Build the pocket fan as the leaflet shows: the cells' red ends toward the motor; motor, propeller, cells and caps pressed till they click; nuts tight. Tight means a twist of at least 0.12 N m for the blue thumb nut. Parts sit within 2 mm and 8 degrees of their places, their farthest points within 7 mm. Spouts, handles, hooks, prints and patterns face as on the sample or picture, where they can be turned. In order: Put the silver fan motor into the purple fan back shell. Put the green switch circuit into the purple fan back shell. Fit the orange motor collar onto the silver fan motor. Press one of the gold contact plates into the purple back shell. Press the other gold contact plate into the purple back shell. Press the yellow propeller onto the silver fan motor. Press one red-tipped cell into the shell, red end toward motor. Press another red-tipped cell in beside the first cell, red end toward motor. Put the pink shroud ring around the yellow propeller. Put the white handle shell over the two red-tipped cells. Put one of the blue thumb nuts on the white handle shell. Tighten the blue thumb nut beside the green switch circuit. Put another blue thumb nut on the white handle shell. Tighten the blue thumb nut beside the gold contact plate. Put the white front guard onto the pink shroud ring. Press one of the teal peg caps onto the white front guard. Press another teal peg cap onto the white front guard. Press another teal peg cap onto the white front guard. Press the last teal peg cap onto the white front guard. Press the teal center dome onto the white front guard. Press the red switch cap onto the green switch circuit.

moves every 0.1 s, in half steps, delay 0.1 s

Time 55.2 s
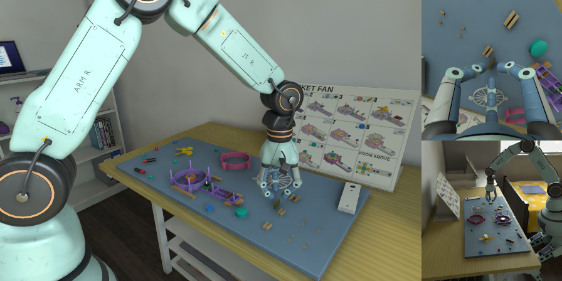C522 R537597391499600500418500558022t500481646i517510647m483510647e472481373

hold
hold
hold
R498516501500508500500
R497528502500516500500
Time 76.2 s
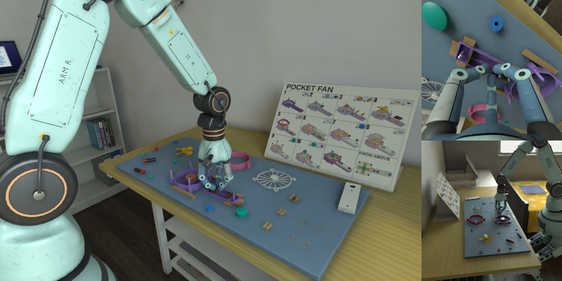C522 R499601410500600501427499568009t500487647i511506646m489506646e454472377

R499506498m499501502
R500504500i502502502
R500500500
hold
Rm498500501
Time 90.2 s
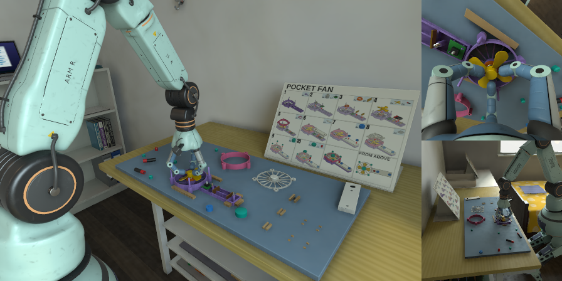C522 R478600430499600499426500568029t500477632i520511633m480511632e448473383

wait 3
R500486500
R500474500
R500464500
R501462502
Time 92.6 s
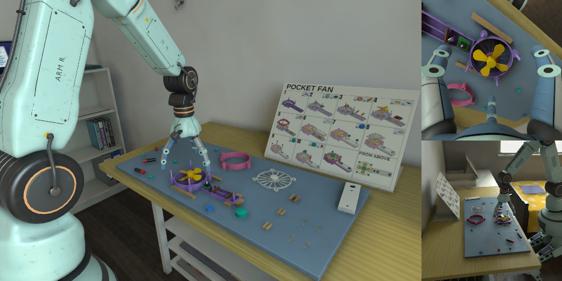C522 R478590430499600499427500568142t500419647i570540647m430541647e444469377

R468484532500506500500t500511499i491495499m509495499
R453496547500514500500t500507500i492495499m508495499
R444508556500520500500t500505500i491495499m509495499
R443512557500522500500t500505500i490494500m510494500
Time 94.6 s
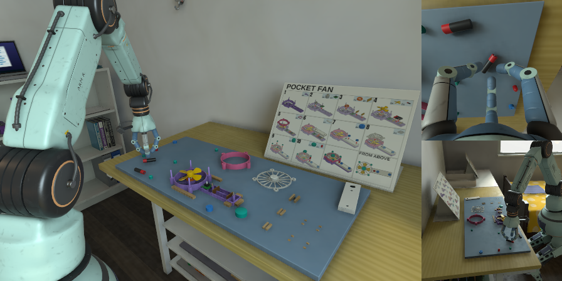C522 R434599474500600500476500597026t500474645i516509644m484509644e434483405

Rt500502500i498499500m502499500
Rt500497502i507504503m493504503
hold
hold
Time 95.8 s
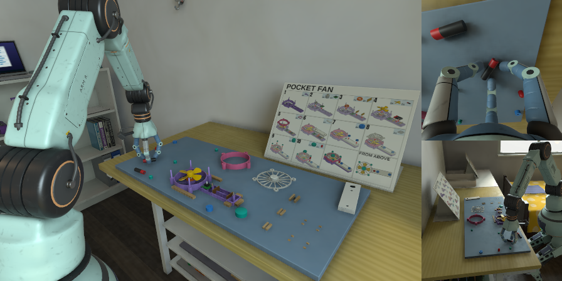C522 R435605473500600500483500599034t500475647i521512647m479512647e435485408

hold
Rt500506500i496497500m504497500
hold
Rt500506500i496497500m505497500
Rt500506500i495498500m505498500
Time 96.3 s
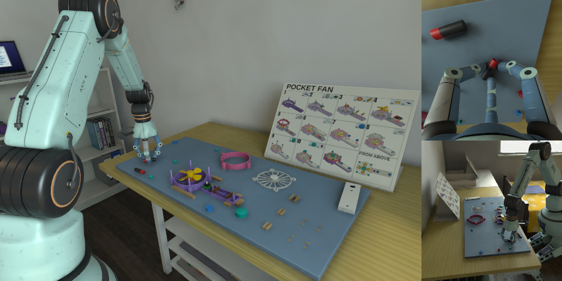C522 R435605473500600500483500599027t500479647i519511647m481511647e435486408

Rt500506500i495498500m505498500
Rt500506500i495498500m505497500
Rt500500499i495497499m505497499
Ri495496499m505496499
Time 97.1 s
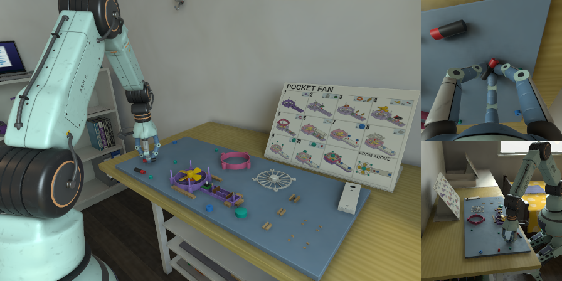C522 R435604473500600500483500599013t500481647i510507647m490507647e435485408

Ri499499499m506495499
Rt500504498i495496497m504496497
Rt500508497i492494495m508494495
Rt500511495i488492492m511492491
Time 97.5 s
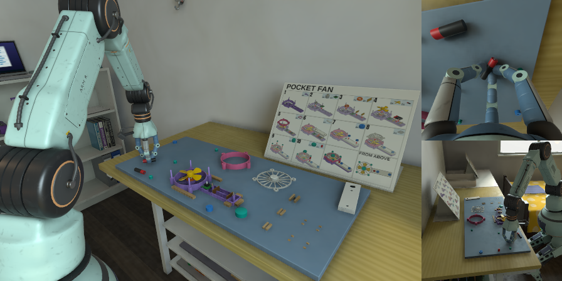C522 R435604473500600500483500599009t500481647i508506647m493505648e435485408

hold
Rm510493493
Ri490493494
hold
hold
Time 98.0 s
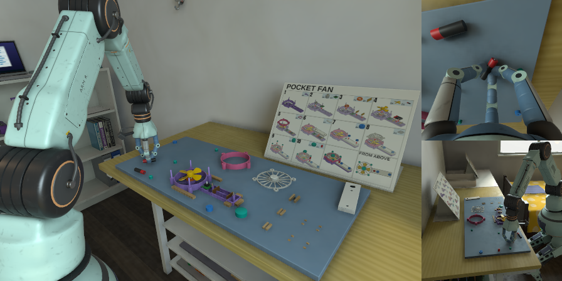C522 R435604473500600500483500599006t500481647i506505646m494505646e435485408

R506476494500502500500
R519456485500506500500
R546454460502512499500
R572462437500520500500
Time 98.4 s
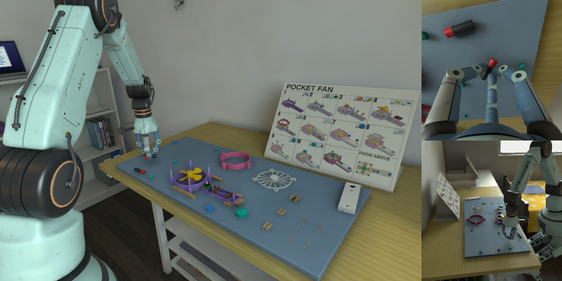C522 R438599471500600500486500599006t500481647i506505646m494505646e435483405

R587476422500528500500
R592488419500532500500
R594490418497536499500
R595490417497540499500
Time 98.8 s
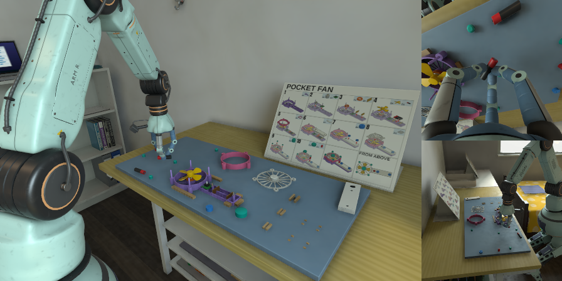C522 R457594454500600501508499600006t500481647i506505646m494505646e441475392

R595492417499540498500
R595492417499540498500
R594492418499540498500
R594492418499540498500
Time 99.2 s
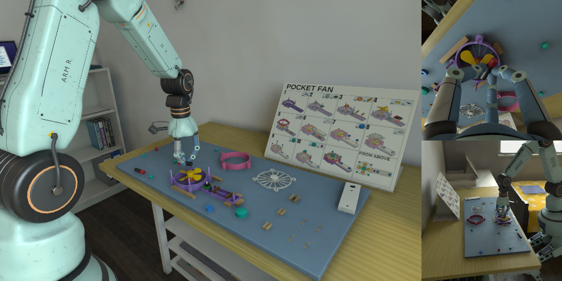C522 R477592435500600501537500593006t500481647i506505646m494505646e445471381

R595492417497538499500
R595496419497534499500
R585512427499528498500
R572526437499522498500
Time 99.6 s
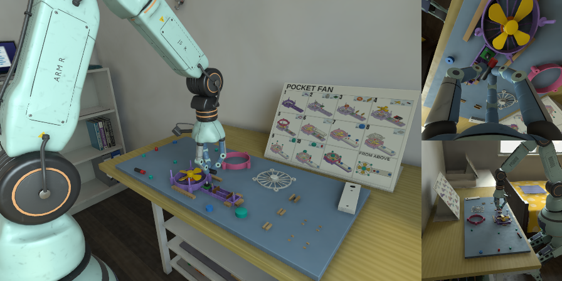C522 R497591417500600501561500579006t500481647i506505646m494505646e448470375

R547536457497514499500
R523538480499508498500
R506528494
R500516500
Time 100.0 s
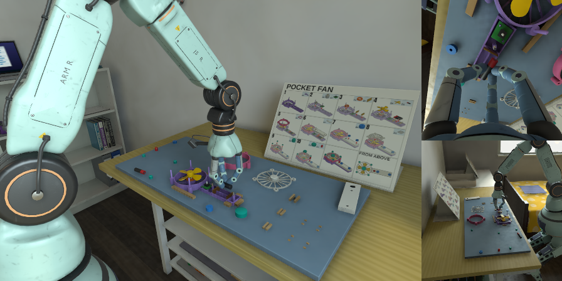C522 R505597409500600500568500573006t500481647i506505646m494505646e455473376

R500508500
hold
hold
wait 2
R500502500499502503500
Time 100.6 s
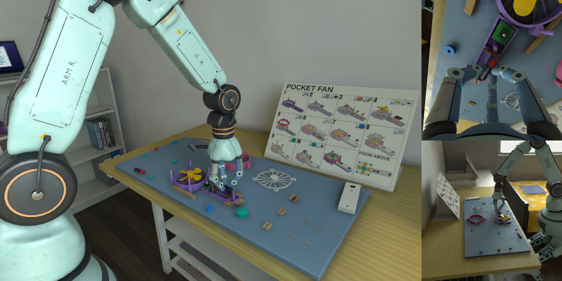C522 R505600409500600500568500573006t500481647i506505646m494505646e456473377

R500504500499504503500
R500506500501504502500
R500506500
R500506500
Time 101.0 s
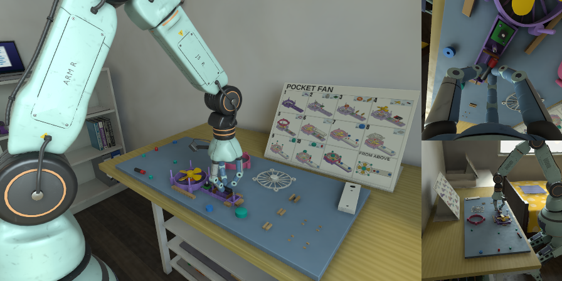C522 R505601409499600500570500572006t500481647i506505646m494505646e457474377

R500506500
R500506500
R500504500
R500502500
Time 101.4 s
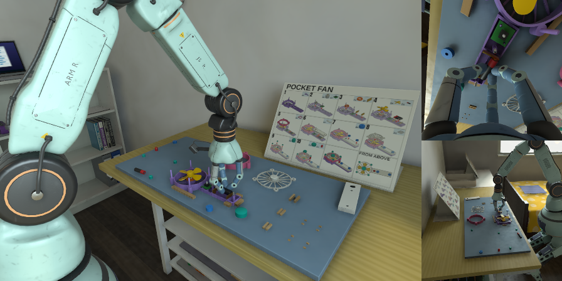C522 R505602409499600500570501572006t500481647i506505646m494505646e458475378

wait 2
Rt500509496i492494495m508494495
Rt500505498i500499498m500499498
Rt500500499i509504500m491504500
Rt500498500i512505501m489505501
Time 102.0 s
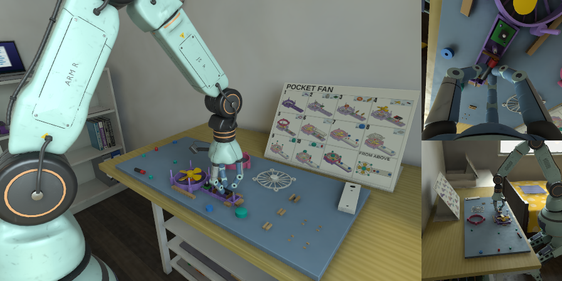C522 R505602409499600500570500572008t500481647i507505646m493505646e458475378

Ri512505501m488505501
Rt500499500m493503501
Ri502501500m497501500
hold
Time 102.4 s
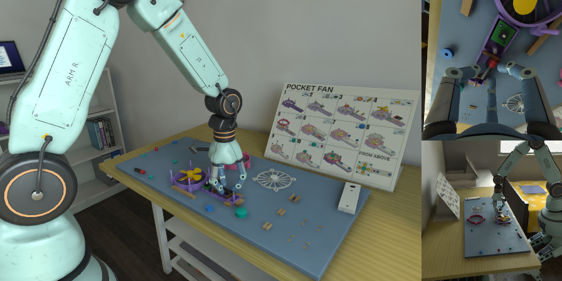C522 R505602409499600500570500572025t500479647i518510646m482510647e458475378

Rm501500500
hold
R500496500
R500492500
R497486499499498498500
R494480494
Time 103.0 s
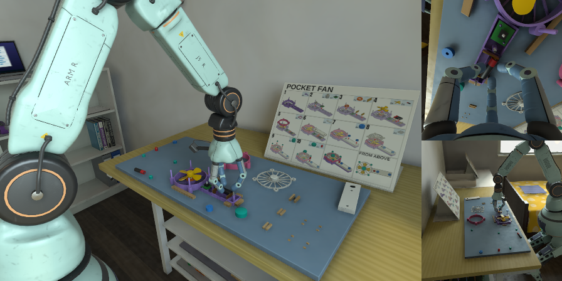C522 R505601409499600500570500572025t500479647i518510646m482510647e457474378

R490482490
R485490485
R486500487
R493510492
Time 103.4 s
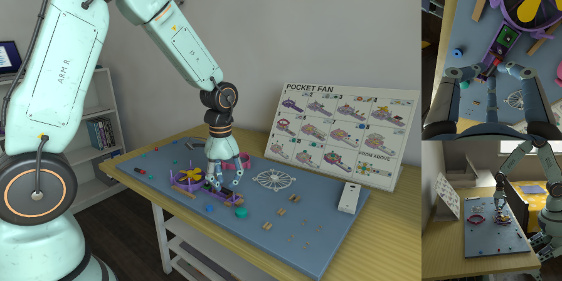C522 R502598407500600500569500572025t500479647i518510646m482510647e454472375

R499516498
R500518500
R500518500
R499522498i500501501
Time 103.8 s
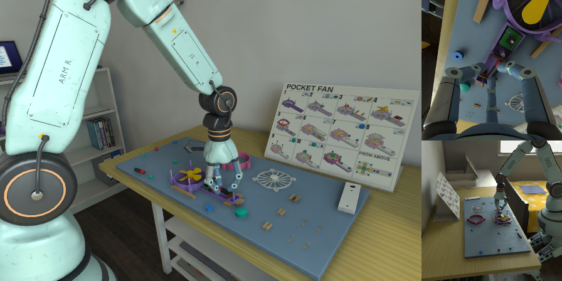C522 R502600406500600500569500572024t500479647i518509646m483510646e455472376

R499522498498498501500
R499526498m499502501
R499528498498500501500i499502502m499502502
Ri499503503
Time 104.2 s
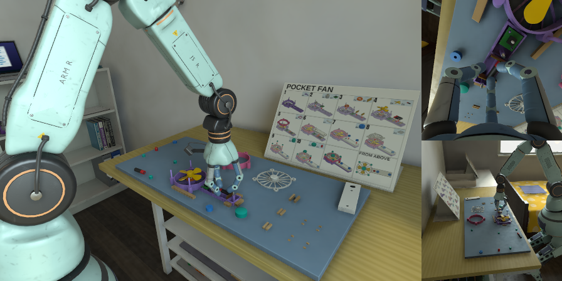C522 R503602407501600501568499573024t500479647i518508645m482508645e456473376

R496520497i499504503m499504503
R496510497i499505503m499505503
R498504497i500505503m499505503
R499500498i500504503
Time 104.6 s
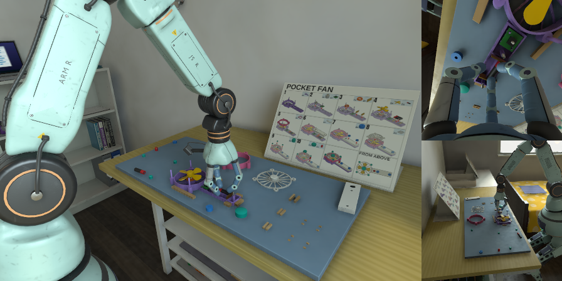C522 R502601406501600500569499573025t500479647i517510646m482510646e455473376

R500500500m499503502
hold
Ri501503501
Rm500501500
Ri501503500m499500500
R499488503t500496500i506505500m495502500
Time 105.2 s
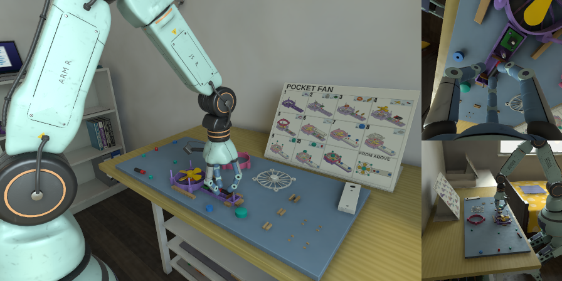C522 R502601406500600500569500573025t500479647i517511648m482512648e455472376

R496464505i507505500m494503500
R473450517500498500500i505501499m496501499
R437452540i501498499m499499499
R411468557500496500500
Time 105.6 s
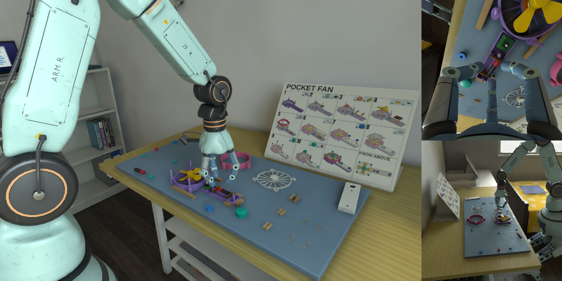C522 R500594408500600500568500573036t500476647i522515648m477514647e450470373

R398488567500494500500
R394502569501494502500
R394506569501494502500m501500500
R391506568501492502500
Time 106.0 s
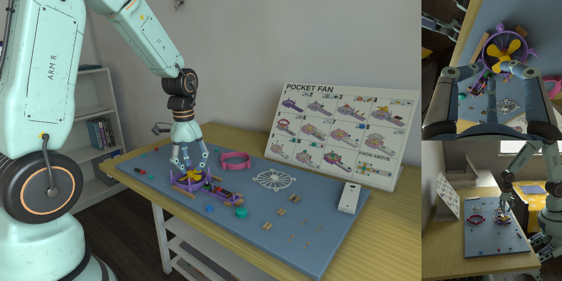C522 R476591423501600500565500576035t500475647i522513647m478513647e442467372

R390508569501492502500
R392508570502494503500
R392508570502494503500
R395510566501494502500
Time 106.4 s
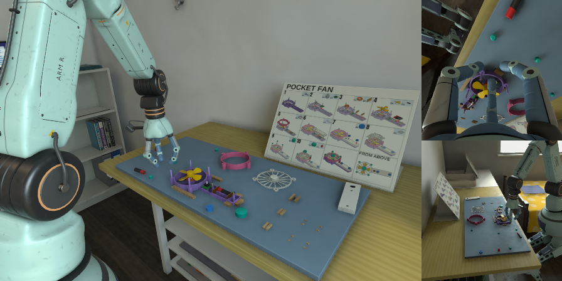C522 R456592437501600500562500579034t500475647i522513647m478513647e439468378

R402514562501496502500
R420520550
R450522533501498502500
R473522517
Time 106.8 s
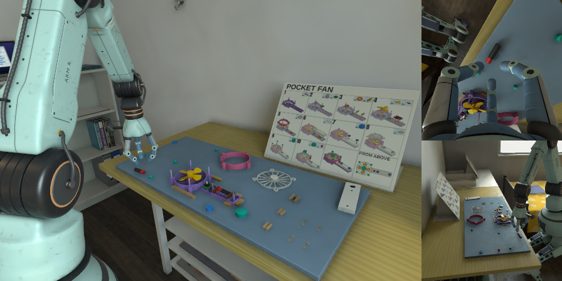C522 R434595451501600500559500581034t500475647i522513647m478513647e435472388

R488518507
R497512502
R500506500501500502500
hold
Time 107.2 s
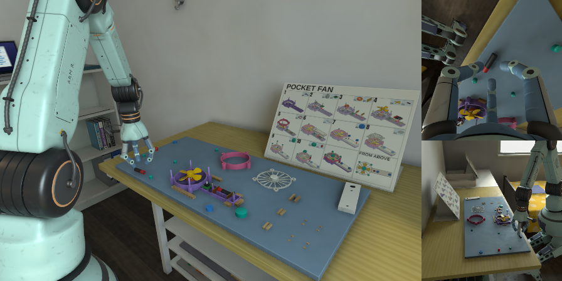C522 R432598452501600500559500581034t500475647i522513647m478513647e434474392

hold
hold
hold
R500514500500502500500
R502526499
